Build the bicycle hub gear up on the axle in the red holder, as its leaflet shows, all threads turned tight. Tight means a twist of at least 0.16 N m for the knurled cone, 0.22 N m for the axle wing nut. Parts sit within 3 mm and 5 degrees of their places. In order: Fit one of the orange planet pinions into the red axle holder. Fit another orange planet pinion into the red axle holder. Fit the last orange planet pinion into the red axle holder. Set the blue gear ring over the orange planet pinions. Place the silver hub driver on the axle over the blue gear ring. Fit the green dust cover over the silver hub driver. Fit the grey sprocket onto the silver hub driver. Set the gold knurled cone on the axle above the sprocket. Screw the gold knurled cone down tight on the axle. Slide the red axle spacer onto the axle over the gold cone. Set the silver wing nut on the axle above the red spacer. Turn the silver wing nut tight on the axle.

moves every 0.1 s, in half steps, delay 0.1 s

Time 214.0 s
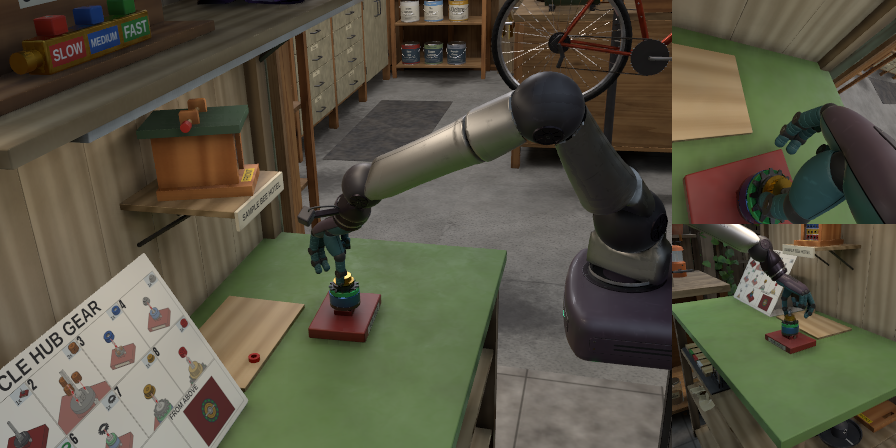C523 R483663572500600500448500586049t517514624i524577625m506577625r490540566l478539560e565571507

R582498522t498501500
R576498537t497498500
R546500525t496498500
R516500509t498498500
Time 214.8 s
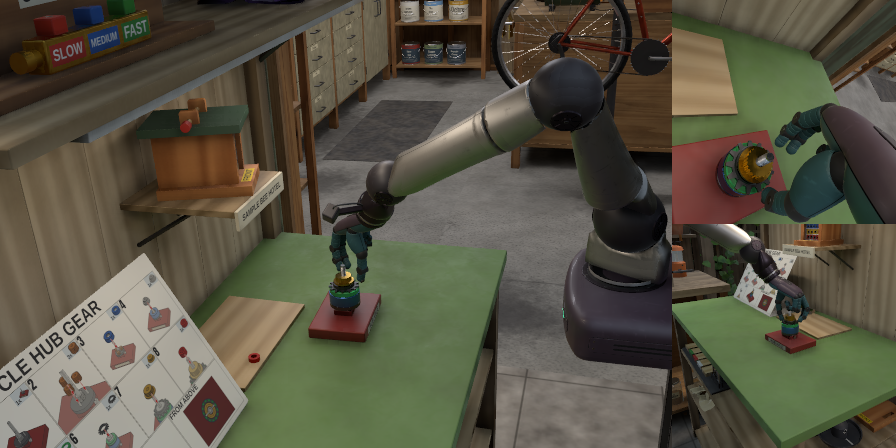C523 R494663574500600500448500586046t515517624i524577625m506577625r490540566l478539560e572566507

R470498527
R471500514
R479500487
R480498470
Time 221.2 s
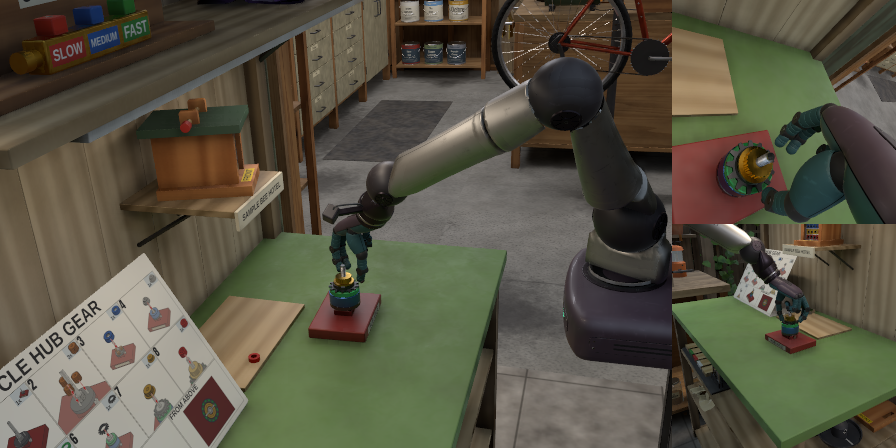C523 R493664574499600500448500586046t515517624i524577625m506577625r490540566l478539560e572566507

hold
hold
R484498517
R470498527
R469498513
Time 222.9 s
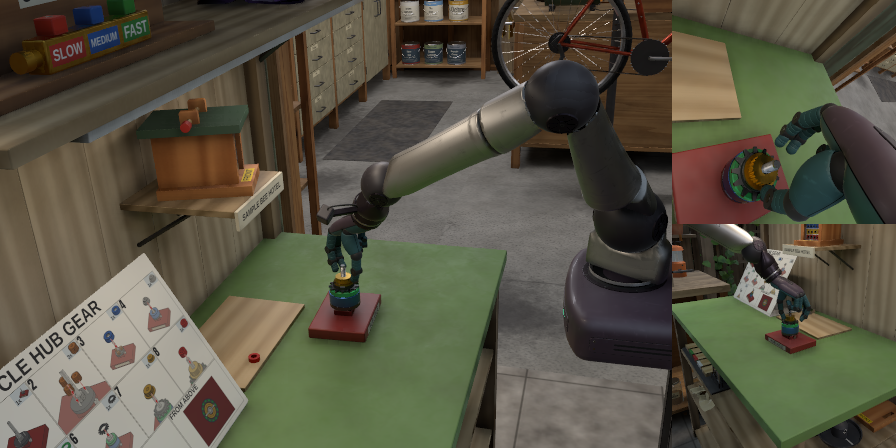C523 R492664575499600500449500586044t516518624i524577625m506577625r490540566l478539560e570567507

R482500486
R480498468
R471498469t505501501
R460498486t506503501
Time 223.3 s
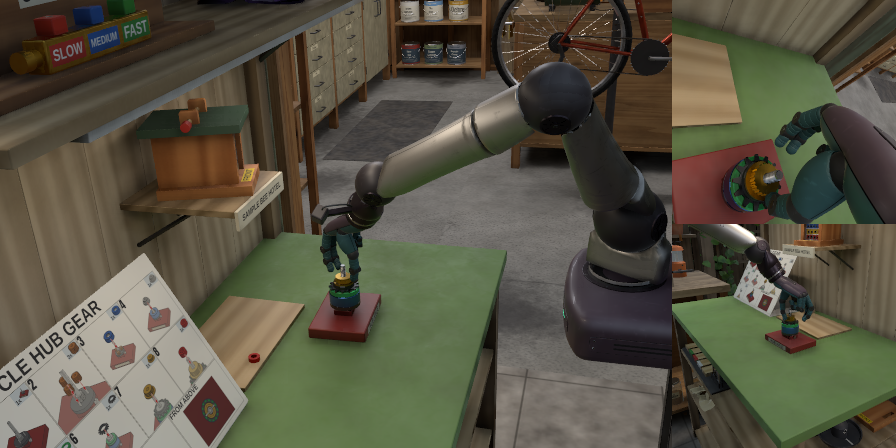C523 R489664574500600500448500586048t510514624i524577625m506577625r490540566l478539560e568568508

R460498499t507506500
R474498490t506508500
R500498474t504510499
R547498491t501507500
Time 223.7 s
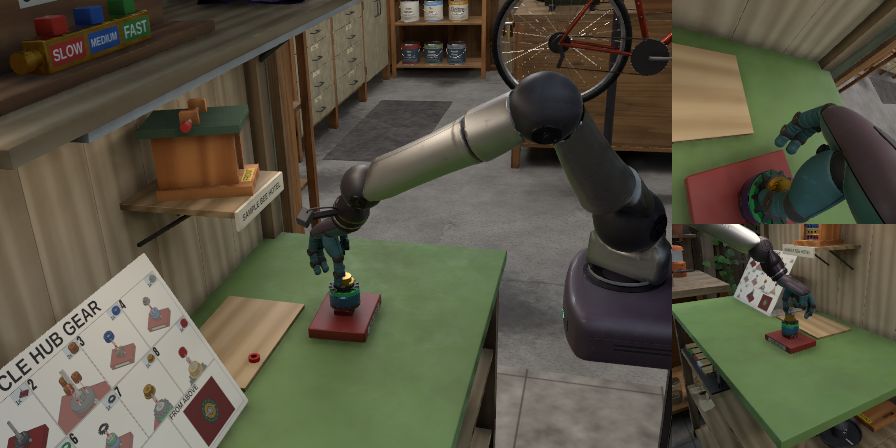C523 R483664571500600500448500586047t517515625i524577625m506577625r490540566l478539560e565570507

R579498523t499501500
R559500552t497498500
R514500551t497498500
R485500520t498498500
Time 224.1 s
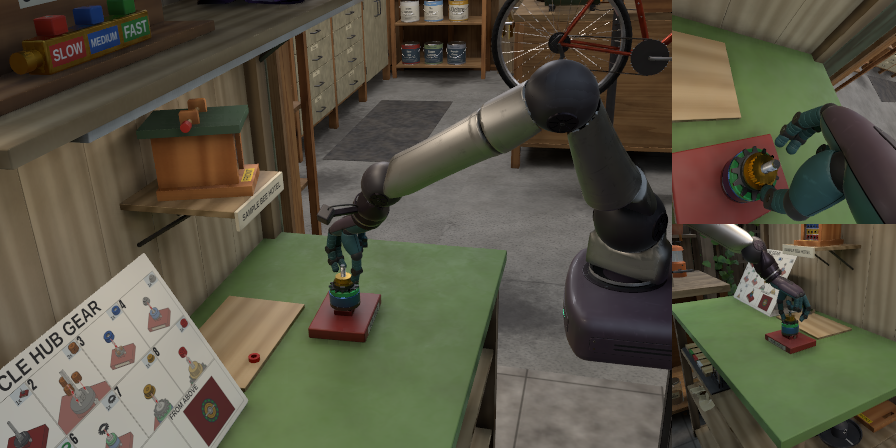C523 R491664573499600500449500586044t517518624i524577625m506577625r490540566l478539560e570567507

R481498488t499499500
R480498468
R470498468t504502500
R461498484t507502500
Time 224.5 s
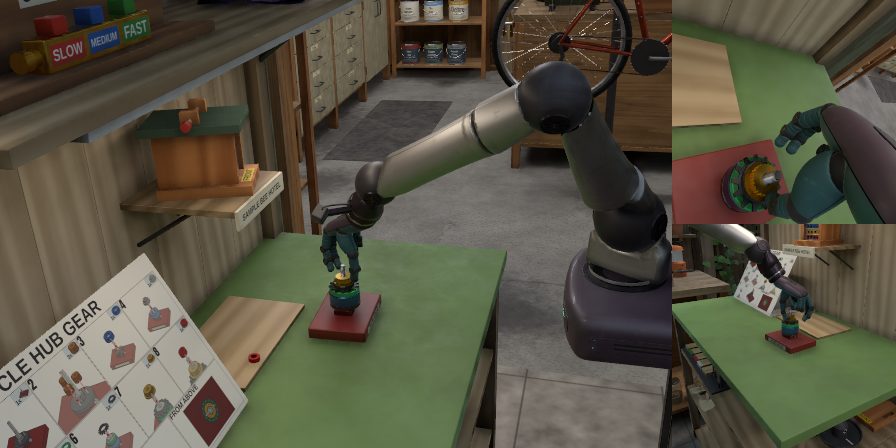C523 R489664574500600500448500586049t510514624i524577625m506577625r490540566l478539560e568567508

R458498498t509505500
R472498489t508508500
R496498473t503509500
R530498473t500506500
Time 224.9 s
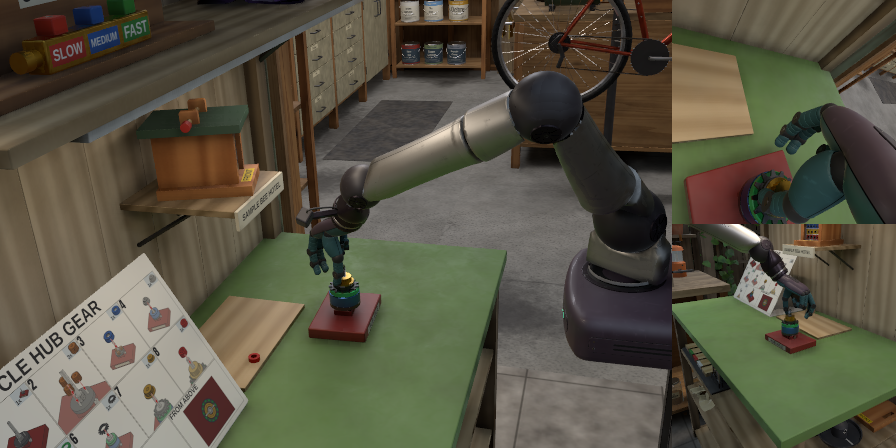C523 R483664572500600500448500586048t518514624i524577625m506577625r490540566l478539560e565570508

R549498490t498500500
R545500505t497498500
R527500509
Rt498498500
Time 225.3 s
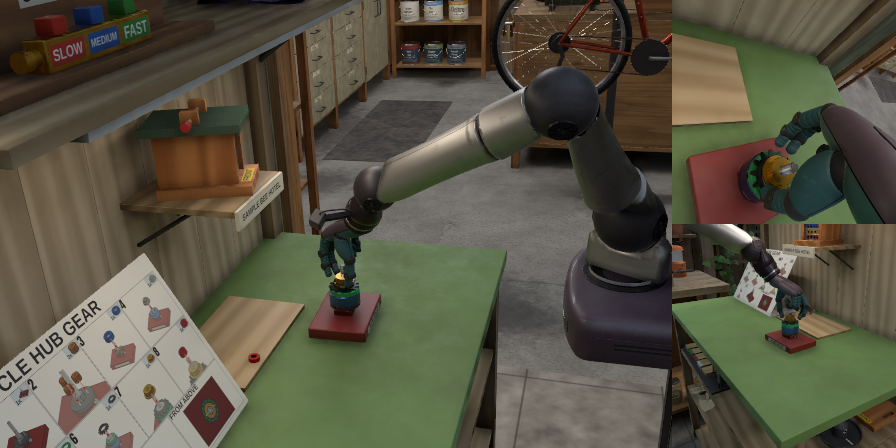C523 R489664569499600500449500586045t516518624i524577625m506577625r490540566l478539560e570568505

R504498501t499499500
hold
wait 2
R504500501500464500500
R504500501498430499500t500506500i499497500m500498500l501501499
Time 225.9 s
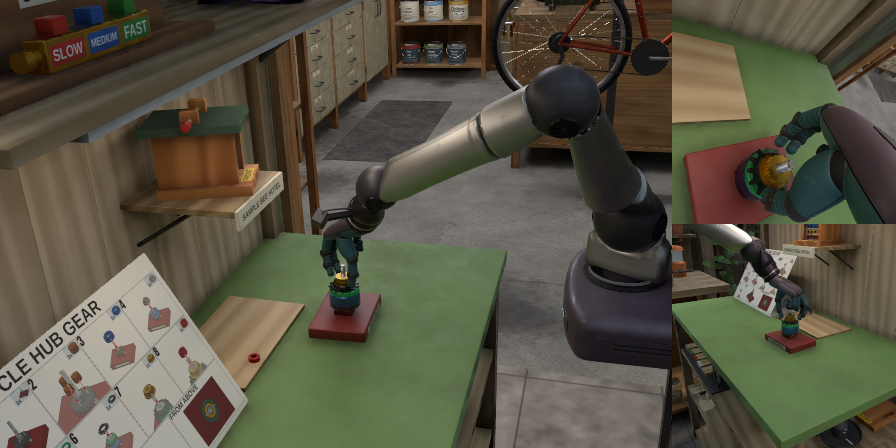C523 R489664570500600500449500586046t515517624i524577625m506577625r490540566l478539560e570568505

R506498502498414499500t500503500m500497500l501500500
R504494501499418502500t500507499i499496499r500500499l500500499e532434645
R501494498501426503500t500499500i500499500r500500501l500500501
R500494500501432503500i500501500r500500501e526466633
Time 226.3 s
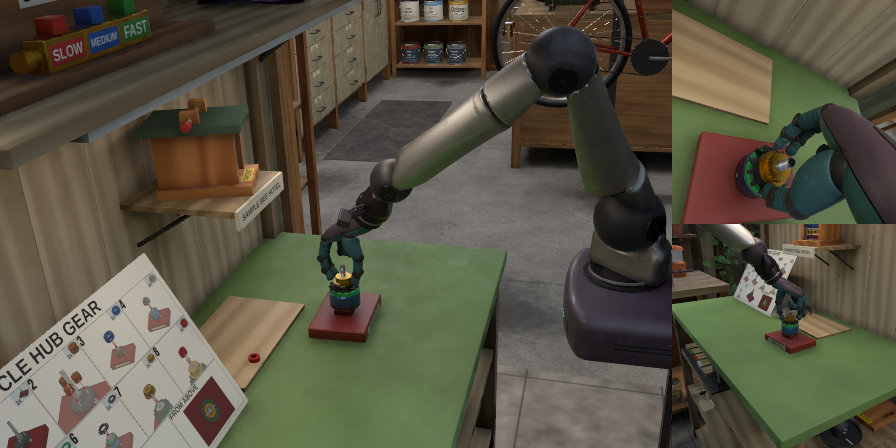C523 R490664570501600499419501558038t515521624i523574625m506575625r490540566l479539559e575557525

R501494503499436502500
R503494503499438502500e522484627
R503492503499442502500
R502494501499458502500l500500499
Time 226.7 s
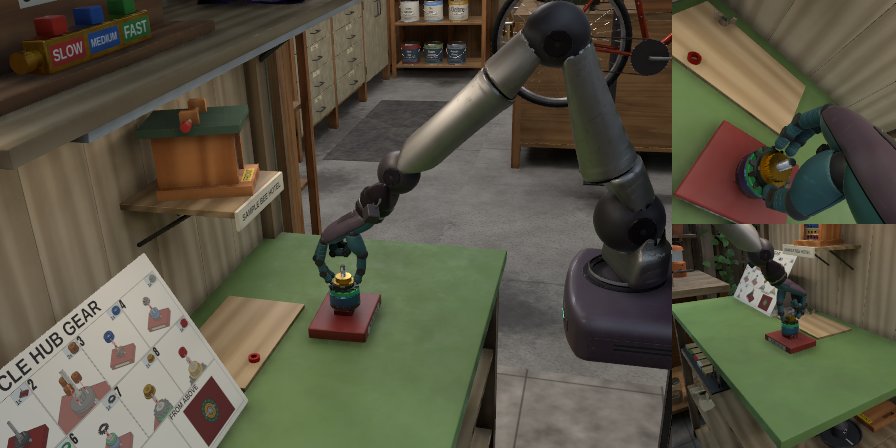C523 R489664570501600500403501524040t515519624i523575625m506574625r490540567l479539560e578552546

R500494500499476502500
hold
hold
hold
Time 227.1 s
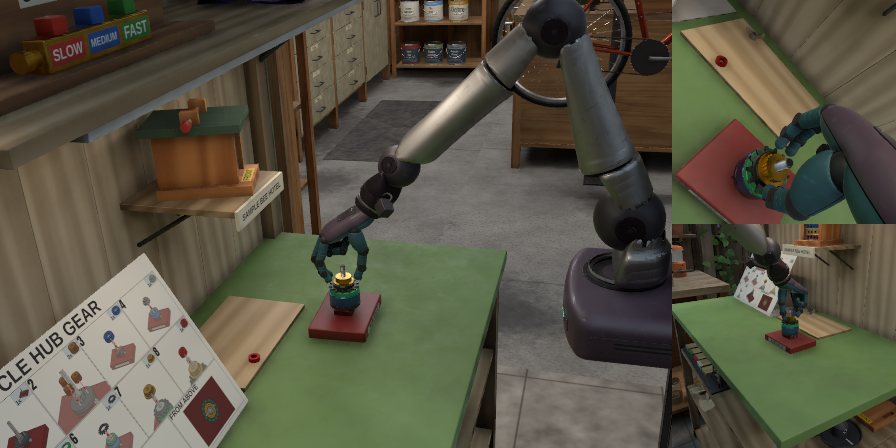C523 R489663570500600501400500505040t515519624i523575625m506574625r490540567l478539559e580552556

hold
R504500501t500505500i500496500m500496500
hold
Ri500496500m500496500
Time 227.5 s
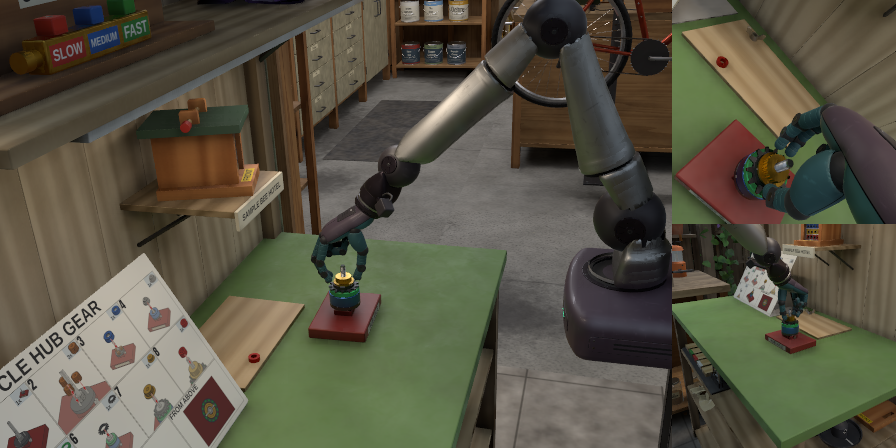C523 R489663570500600500400500505036t515521624i523573625m506572625r490540567l478539559e580552557

Rt500504500i500496500m500496500
Rt500504500i500496500m500496500
Ri500496500m500496500
Rt500499500i500496500m500496500
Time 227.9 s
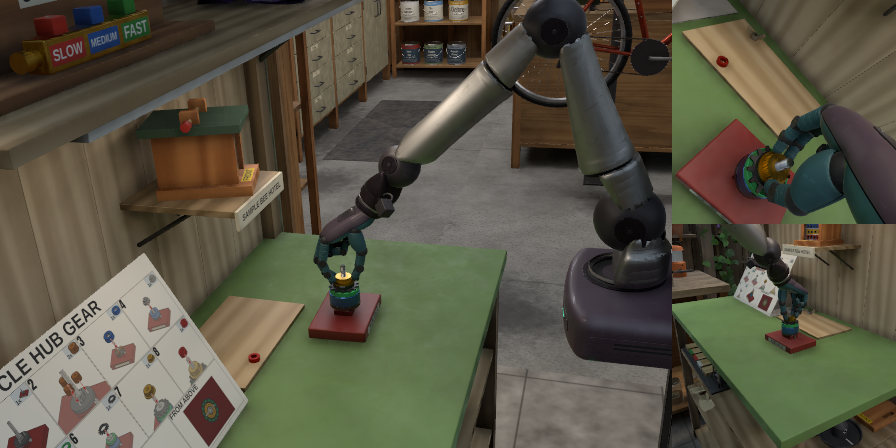C523 R489664570500600500400500505027t515525624i523568625m506568625r490540567l478539559e580552557

R502500501500504500500i500496500m500501500
R502500501498518499500t500506499i500499500m500498499r500500499
R504500500498536499500t501514497i500497499m500495498r500500497l501500498
R503500499500550500500t501516496i499494498m500493498e484504401
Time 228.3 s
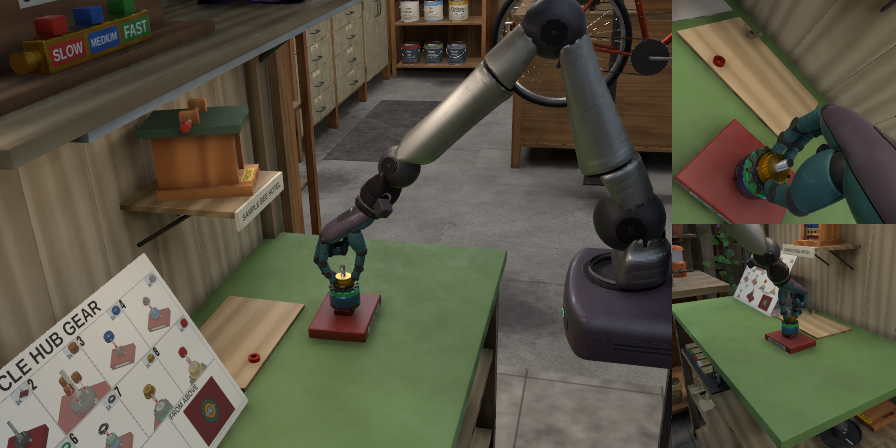C523 R489664570500600500401500511026t515525624i524566626m507567625r490540566l478539559e580552555

R503500499502558501500m499492497r500500497l501501497
R502500501502562501500t503516496i499493498m499490497r500500497e479520371
R501500503500566500500t505518495i499492498m499489496r500500497l501500498
R503500503500570500500t506519495m499488496r500500497l500500498e475542365
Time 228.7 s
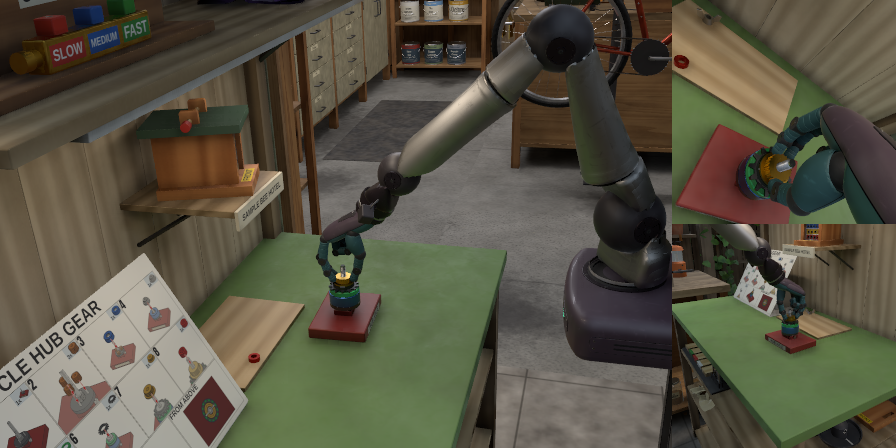C523 R489664569500600499409500542024t512527624i524565625m507568625r490540562l479540556e577553538

R503500503501582498500t507519495r500500497l500500498
R503498503503594499500l500500498
R503498503503604499500t508519495m499488495r500501497l500501498
R502498501503598499500
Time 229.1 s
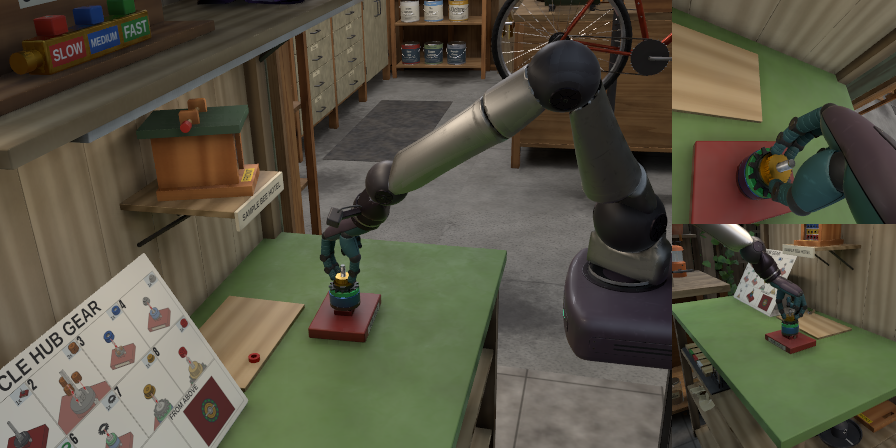C523 R489664569500600499438501578023t511527624i524564625m506567625r490540559l479540553e573562514

R500498500502568501500t511519495l500501498
hold
Rt515519494i498492497r500501499l500501499
R496498499t515519494i498491497m500496499
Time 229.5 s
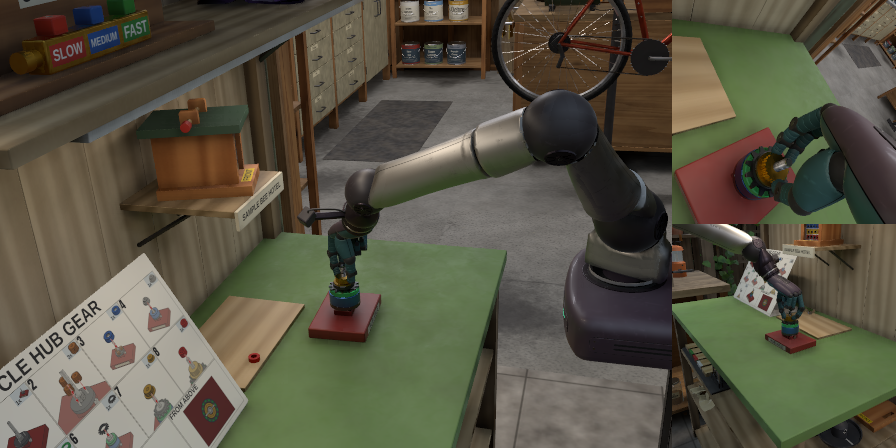C523 R490664570499600501470499595020t509528624i524565625m506562623r490541557l478541551e568575498

Rt515519494r500501499
Ri498490497r500501499
R494498500498514499500t515518495r499502499
R494498500498532499500
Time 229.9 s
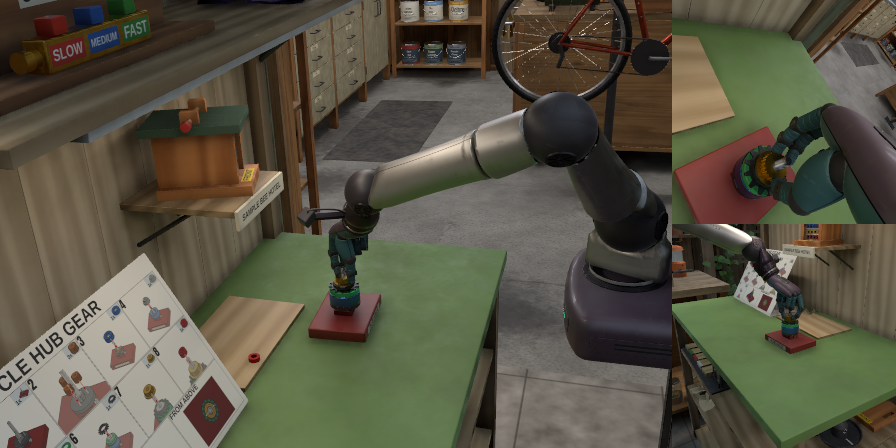C523 R490664570500600501471499596020t510529624i524565625m506562623r490542556l478542551e568575498

R494498500500536500500
R496500500
hold
hold
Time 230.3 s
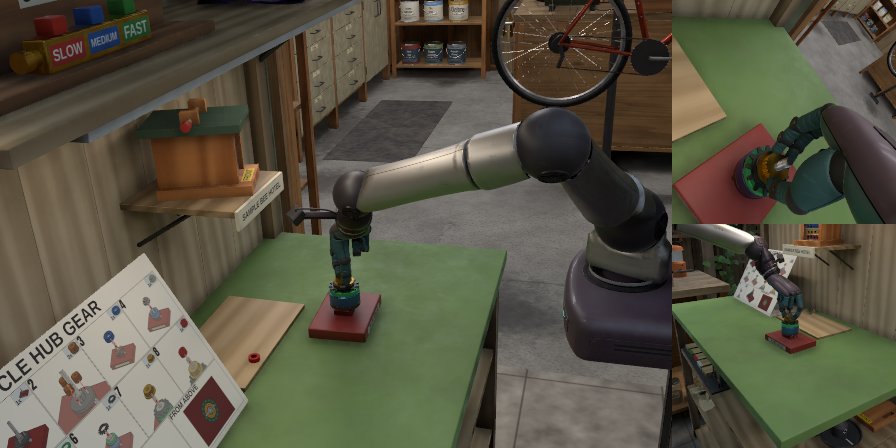C523 R490663569500600501487499599022t515528624i524565625m506564624r489543556l478542551e565580495

hold
R497500503497524501500t511522492i497489496m500493497
R497500503497544501500t511523492i497488496
R499500502500544500500t506523492m500492497
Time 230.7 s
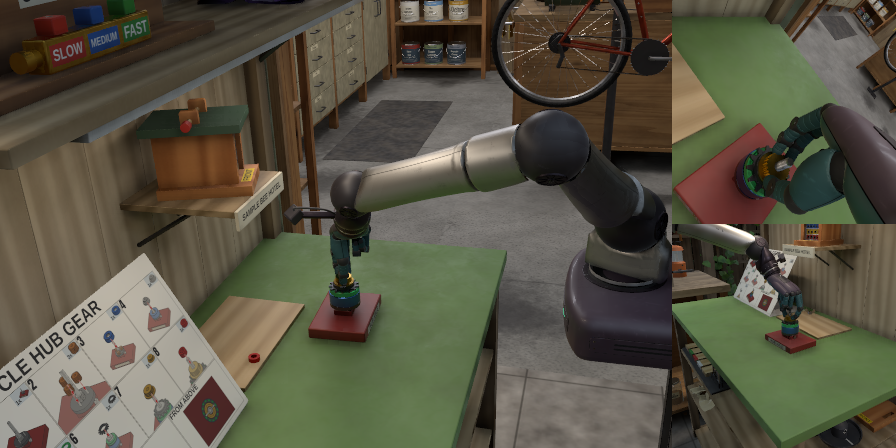C523 R489663569499600500493500600022t521528624i523565625m506564624r489543556l478542551e564581495

R501500503t502522493
R504500501t495514496i499491498
Rt494516495i499490497m500490496
Rt494518494
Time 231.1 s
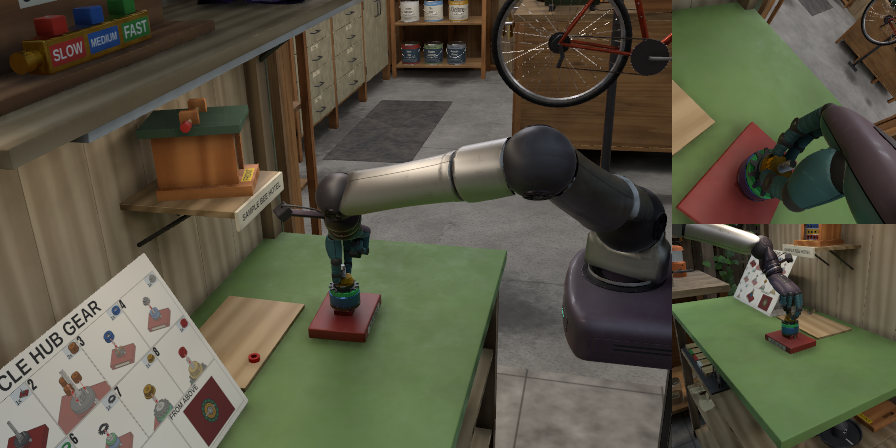C523 R489663569499600501509499600018t524531624i523563625m505565624r489543556l478542551e561586494

R506500502498500499500
Rt497509497i499495498m500495498
Rt501500500i500501500m501500500
Rt500498500i500502500m500502500
Rt500496500i500504500m500504500
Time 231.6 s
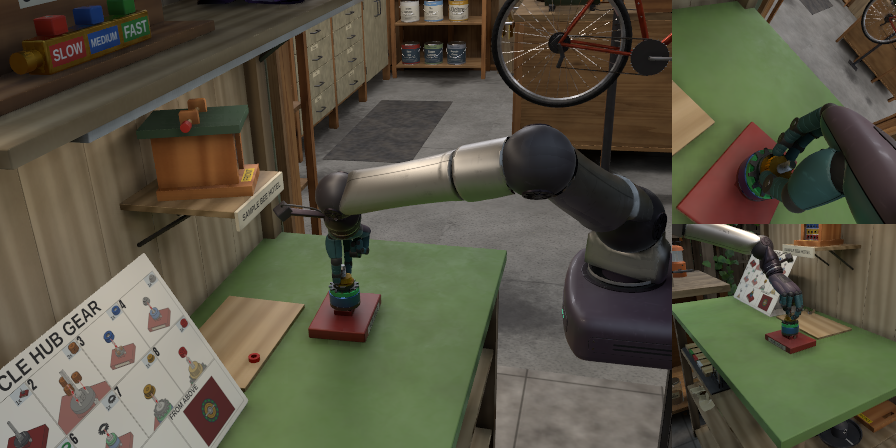C523 R489663569499600500509500600020t524530624i523564625m505565624r489543556l478542551e560585495

Rt496493500i500507500m500507500r500499502l500499501
R502500501t492492501i500508501r501496504l500500503
Rt492495501i501505501m501503501r500499505l500499503
Rr500499503l501498506
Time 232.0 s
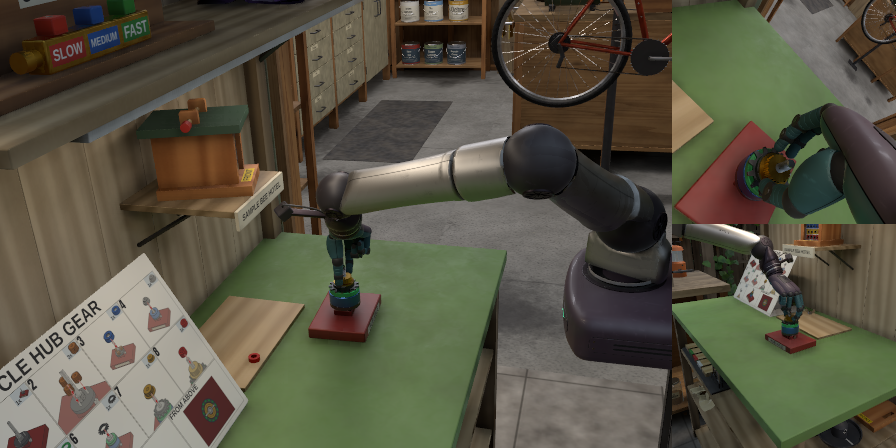C523 R489663569500600500509500600036t520522624i523572625m506572624r490541559l478541553e560585495

Rr500501504
Rt499500500l500500503
R502498501500482500500r500501503l500500502
R502498501500452500500t499500500r500500502
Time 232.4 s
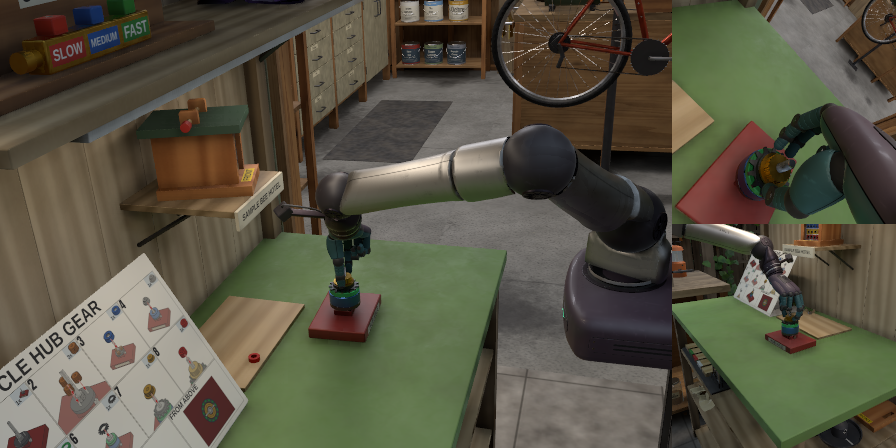C523 R489664569500600500509500600037t516520625i524573626m506572625r490541563l478540558e560585495

R504498501500424500500
R506498502500408500500r500499501
R504498501499420502500r500499501
R503498499499448502500l501500501
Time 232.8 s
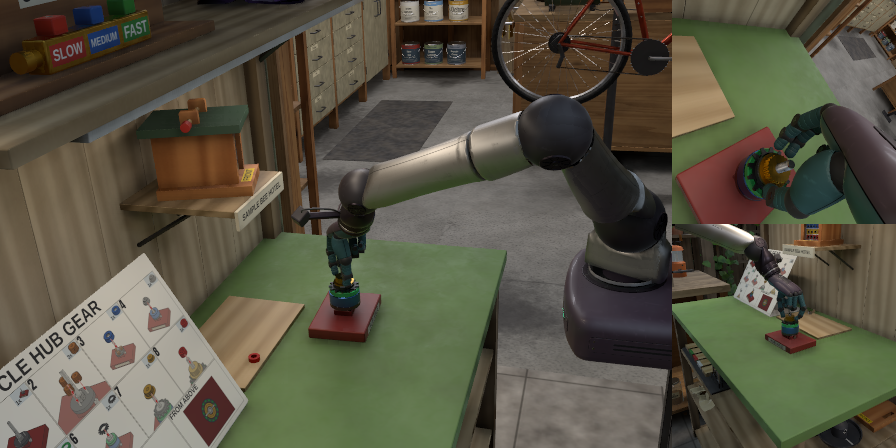C523 R489663569501600500468500595037t515520625i524573626m506572625r490541565l478539559e566576498

hold
hold
R504500501m500501500
hold
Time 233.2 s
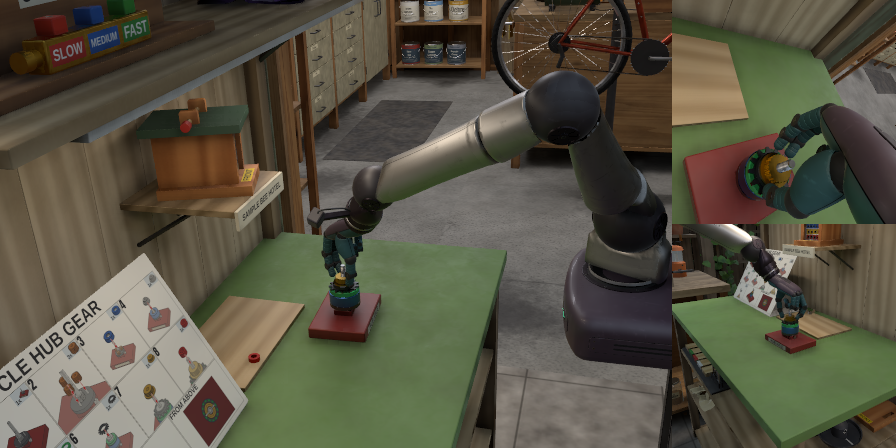C523 R489663569500600500453500588037t515520625i524573626m506572625r490540566l479539560e570570503

Rt500506500i500494500m500495500
Rm500495500
Rt500506500i500494500m500495500
Rt500505500i500493500m500495500
Rt500501500i500494500m500495500
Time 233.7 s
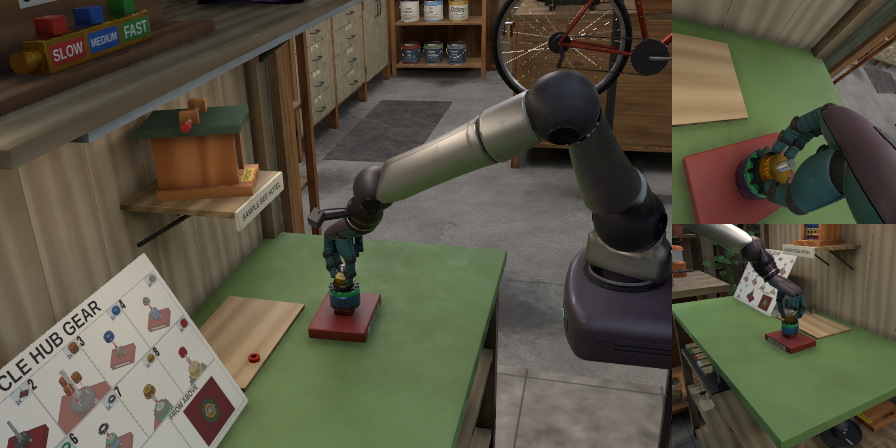C523 R489664569500600500453500588028t515525625i524568626m506569625r490540566l479539560e570570503

Rm500500499
Rt500511497i499495498m500496498l500500499
Rt501520494i498492497m500492497r500500497l500500497
Rt502526491i498489496m499489496
Rt502525492m499488495r500500497l501500497
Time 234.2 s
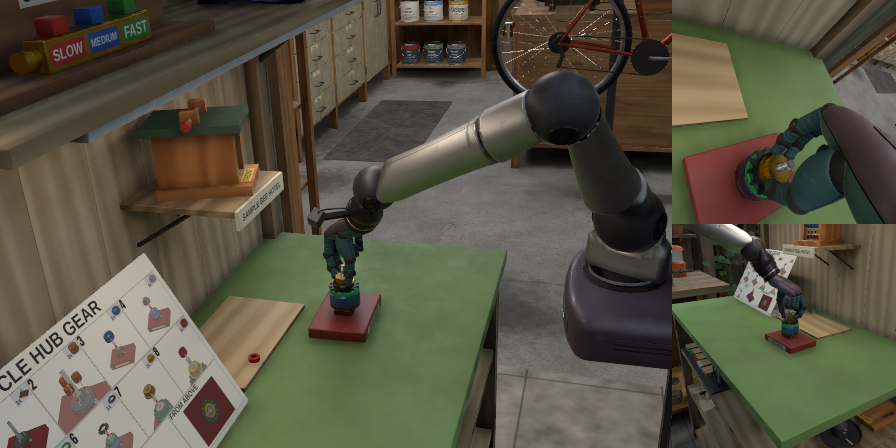C523 R489663569500600500453500588025t515526625i524564626m506567625r490540565l479539559e570570503

Ri498488496m499487495r500500497l501501498
R503498503500500500500l501501498
Rr500500497l500500498
hold
R504498501500504500500r500501497l500500498
R504498501500520500500
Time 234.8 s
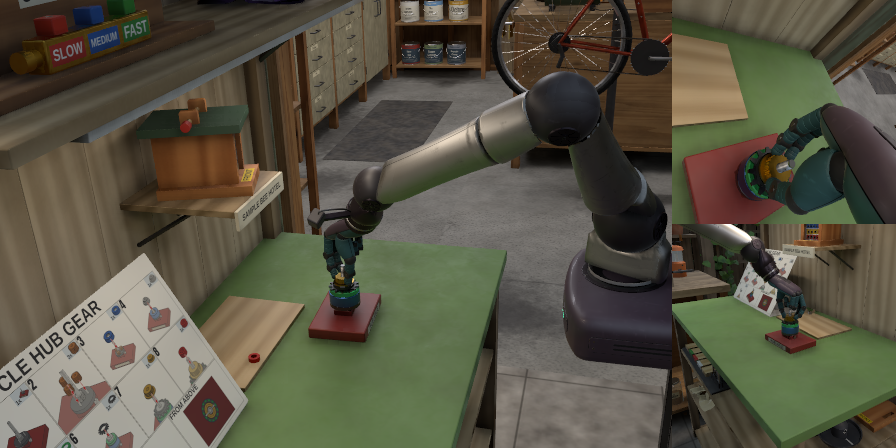C523 R489663569500600500453499588024t515527624i524564626m506568625r490540559l479540554e570570503

R504498501500536500500t503524492l500501498
R504498501498534499500r499501498
hold
hold
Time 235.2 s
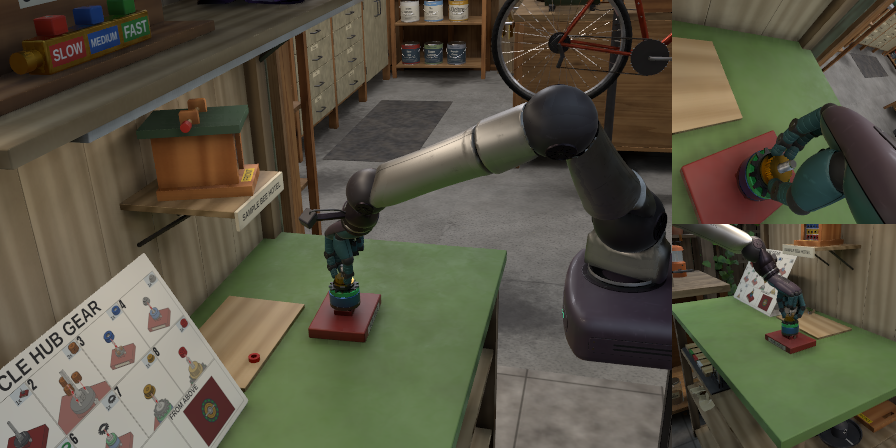C523 R489663569499600501466499594023t512528624i524563625m506568626r490541557l478541552e568574499

Rt508524492r500502499l500501499
hold
Rt509524492m499485494
R507500505500512500500
R507500505500530500500
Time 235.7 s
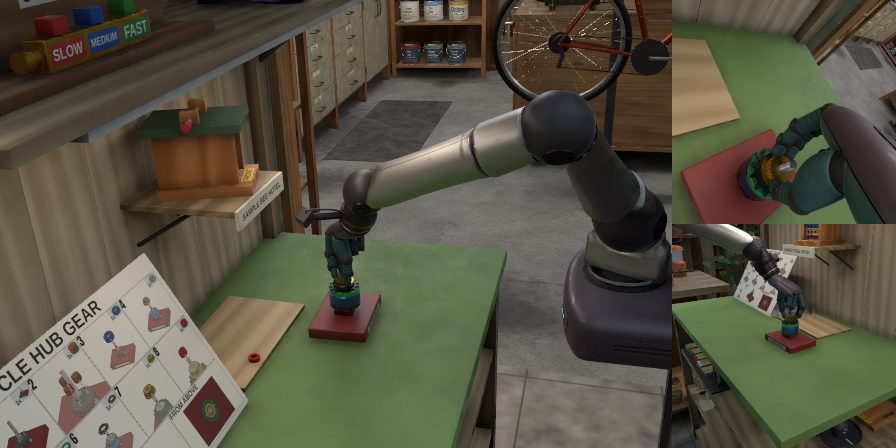C523 R489663569499600500468500595023t511528624i524563625m506569626r490543556l478542551e568575499

R505500504501538498500t510524492
R505498504499530497500
hold
hold
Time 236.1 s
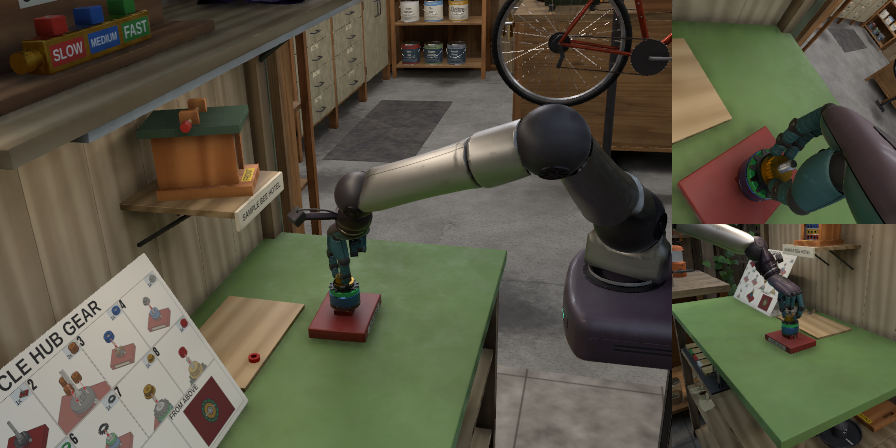C523 R489664569499600501481499598023t512527624i524563625m506568626r490543556l478542551e565579496

hold
Rt511524492
Rt509519495i498492497m499489496
Rt503506499i499497499m500496499
Rt500499500i500501500m500501500
Rt500497500i500503500m500504500
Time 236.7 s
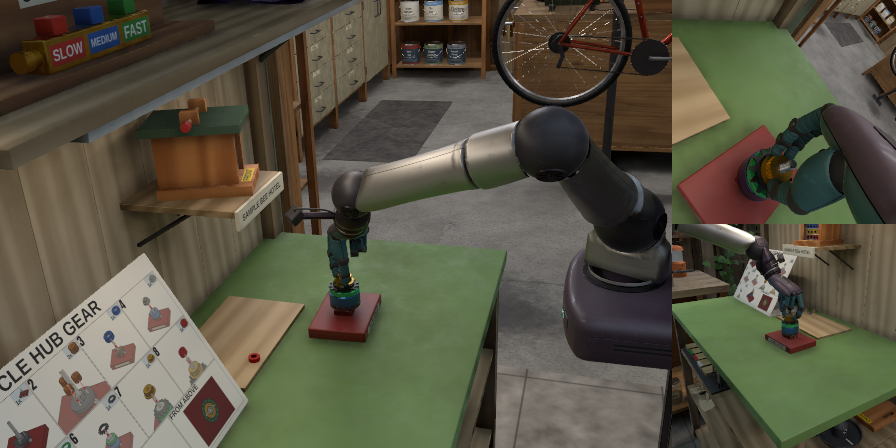C523 R489664569500600500485500599024t513527624i524563625m506568626r490543556l478542551e565580496

Rt499495500i500505500m500506500
Rt501489500i500514500m500510500r500498504l501498502
Rt502491500i499512500m500506500l500499503
Rt502495500i499507500r500498507l501498506
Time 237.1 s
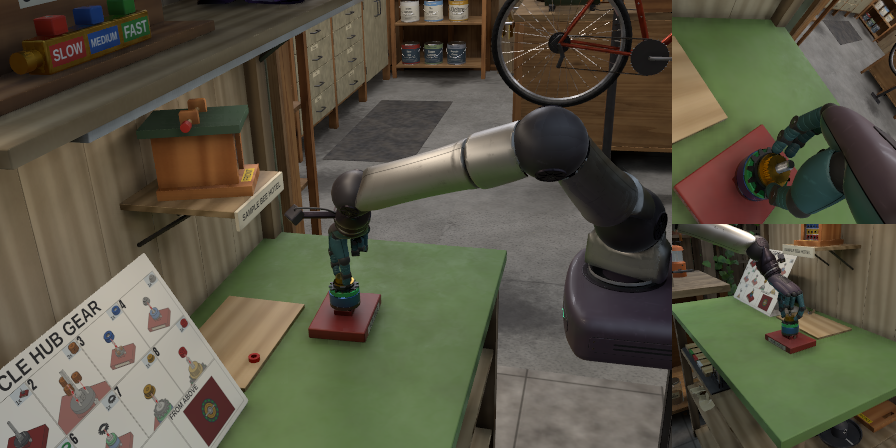C523 R489663570500600500486500599033t512522625i525568625m506573626r490543556l478542551e565580496

Rr500500504l500499504
Rt501501500r500500502
Rr500500502l500500502
hold
R502496501r500500502
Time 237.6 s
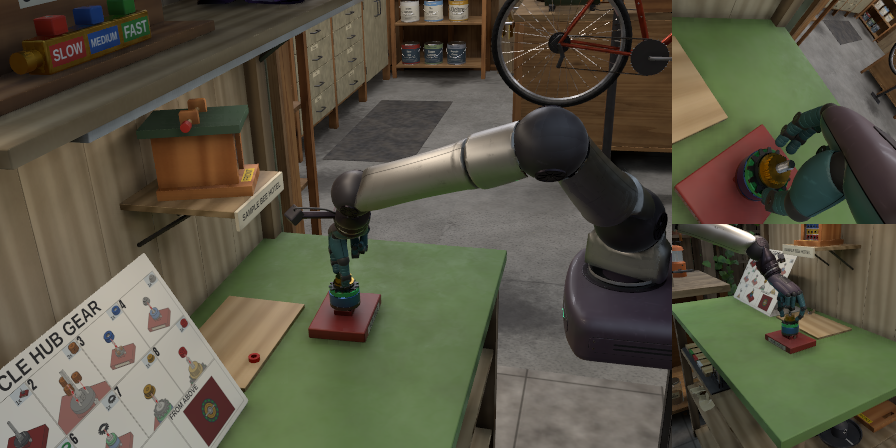C523 R489663569500600500486500599046t515516625i524577626m506578626r490541563l478539558e565580496

R502482501r500500502l501500501
R504462501
R504442501r500499501l500500501
R504434501
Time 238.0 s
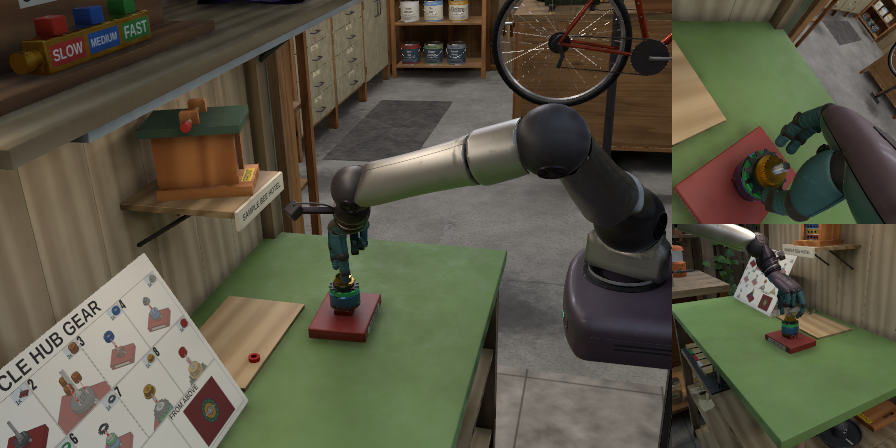C523 R489661569500600500486500599046t515516625i524577626m506578626r490541565l479539559e565579496

R502448501
hold
hold
hold
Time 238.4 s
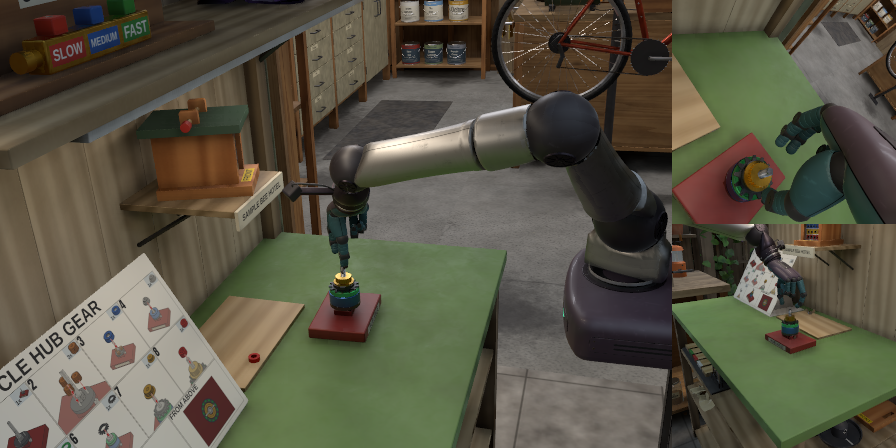C523 R489652569500600500486500599046t515516625i524577626m506578626r490540566l478539559e568575498

hold
Rt500499500i500501500m500499499
Rt500493501i498508501m499489495
Rt500483501i495519501m499474479
Rt500476499i493524499m500469460
Rt501479498i494519497m500481462
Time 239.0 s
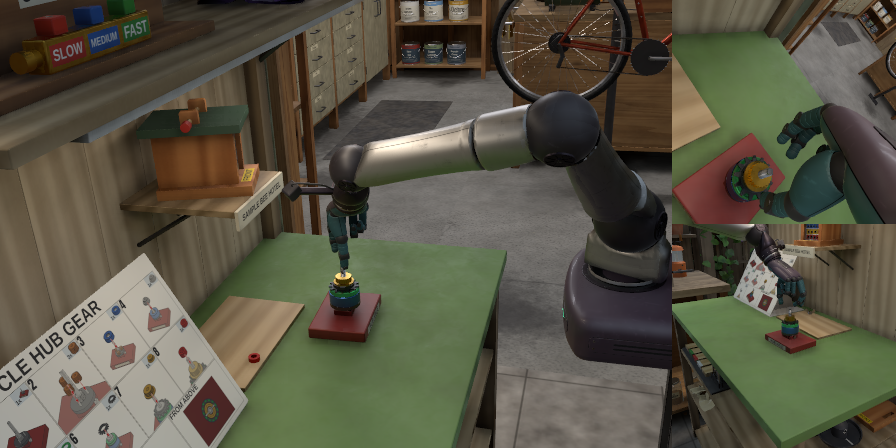C523 R489652569500600500486500599052t515509626i522587627m506564618r490540566l478539559e568575498

Rt500488497i498510497m501493476
Ri498503499m501497491
Rm500499494
Rt500499500m500500495
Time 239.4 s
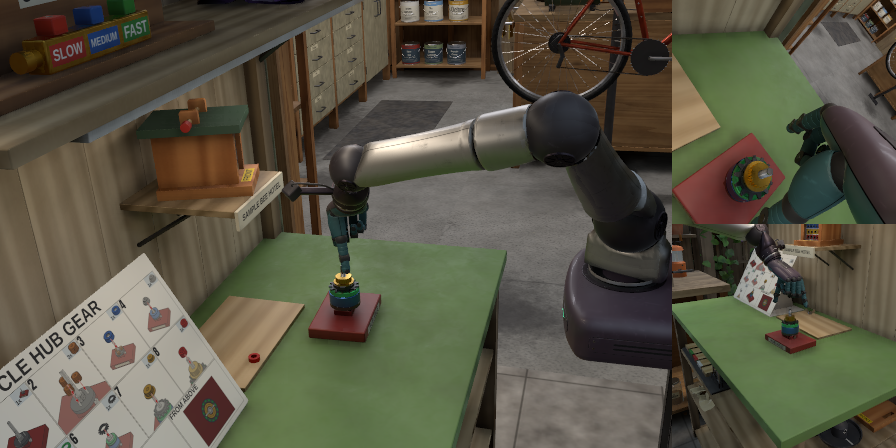C523 R489652569500600500486500599070t515489623i516604624m506544579r490540566l478539559e568575498

hold
hold
hold
R487498488500494500500t500509502i500491502
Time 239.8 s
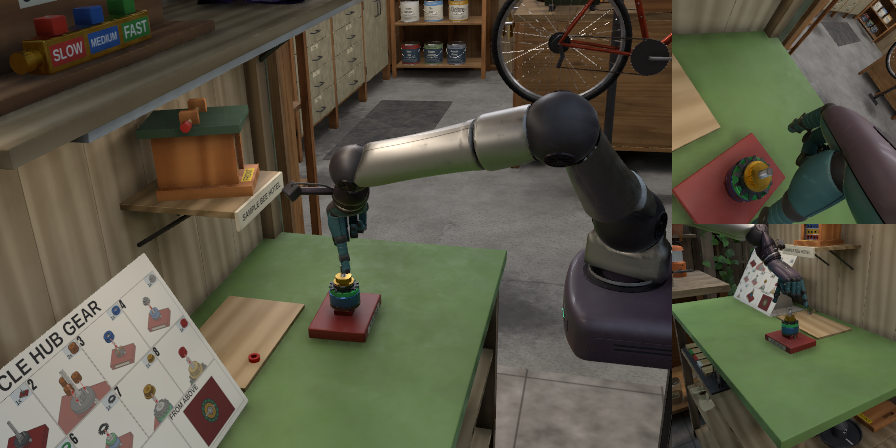C523 R489652569500600500486500599072t515488623i515605624m506544574r490540566l478539559e568575498

R471496475500488500500t500512502i500489502
R454498458500478500500t500512501i500487500
R444502447499472502500t500509498i500489494
R437510438499464502500t500509492i500489488
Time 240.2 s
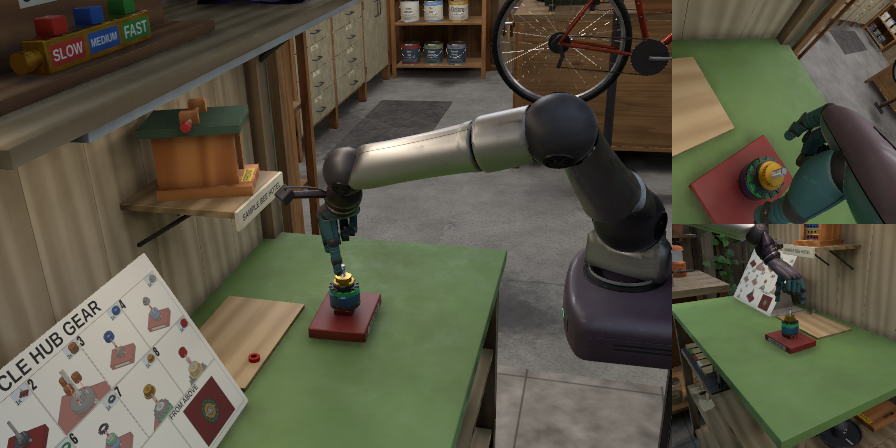C523 R484652565500600500478500598052t515500625i515591625m506544574r490540566l478539559e568576498

R433520432499458502500t500511486i501489483
R433526432500454500500t501511484i501490488
R431528431500454500500t501512489i501490494
R425530435499454502500t500504497i500501500
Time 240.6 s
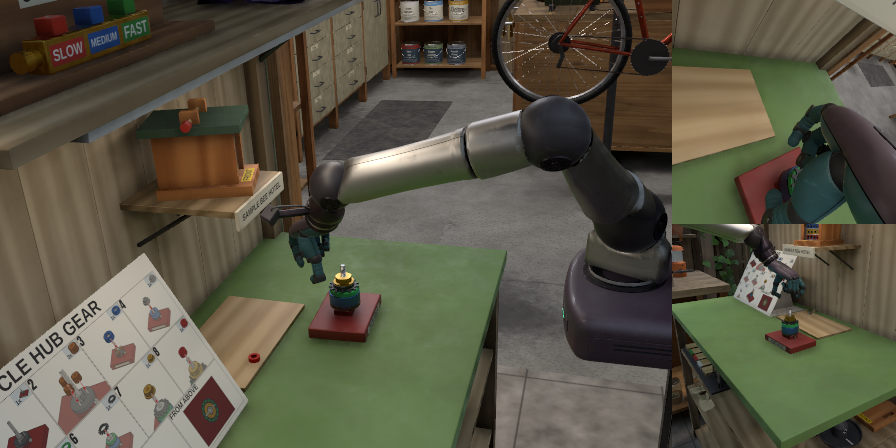C523 R472656554500600500456500590030t516515610i516576608m506544574r490540566l478539559e566577498

R419536439499454502500t500506498i501497499m500500498r500500499l501500499
R417554445499456502500i500497500m501500500r500500501l501500500
R421574451499460502500m500500501
R432586460499468502500i500499500m500500501r500500501
